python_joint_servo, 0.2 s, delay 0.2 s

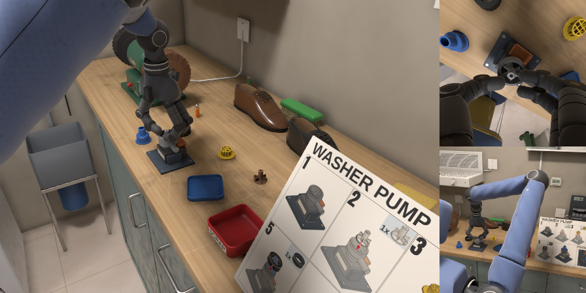R joints 134 12 -113 108 -65 37 -116, 647 76 85, 0 0 -100, 51 -86 0, 20, tips 0 -24 158, 15 19 160, -15 18 160. Torso joints 471. Base. Camera 385 -710 559, 40 74 -53, 87 -49 -2
arm.servo_j([2.334, 0.216, -1.969, 1.883, -1.133, 0.638, -2.021])
arm.gripper.move(0.020)
arm.move_thumb(0.000, -0.024, 0.158)
arm.move_index(0.015, 0.019, 0.160)
arm.move_middle(-0.015, 0.018, 0.160)
torso.move(0.471)
base.move(0.000, 0.000, 0.000)

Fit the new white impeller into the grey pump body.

arm.servo_j([2.347, 0.215, -1.965, 1.872, -1.142, 0.655, -2.032])
arm.gripper.move(0.021)
arm.move_thumb(0.000, -0.025, 0.159)
arm.move_index(0.015, 0.022, 0.160)
arm.move_middle(-0.015, 0.022, 0.160)
